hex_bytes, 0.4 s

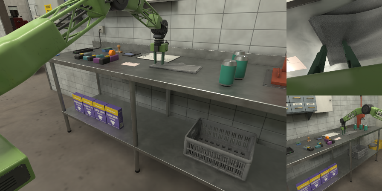R 100 316 1194, 0 100 0, 85 0 -53, 46. Camera 1210, -1 42 91, 100 3 0

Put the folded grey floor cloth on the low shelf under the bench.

7F8827874800800800A84
